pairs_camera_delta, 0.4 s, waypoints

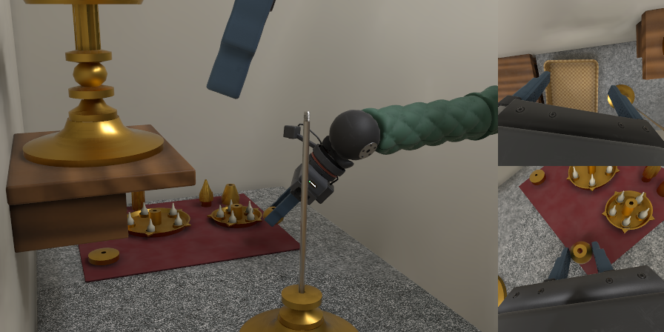R 47 89 1056, -66 69 30, 15 -27 95, 41. L -14 -64 409, -33 93 13, -2 -15 99, 110. Base. Camera 1205, 0 -96 -27

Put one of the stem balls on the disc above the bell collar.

R: position x=+6 y=-79 z=-130 rotation rx=+0.0 ry=-16.3 rz=-4.5 grip=-10 | L: position x=+0 y=+0 z=+0 rotation rx=+0.0 ry=+0.0 rz=+0.1 | base forward=+0 left=+0 turn_left=+0.0
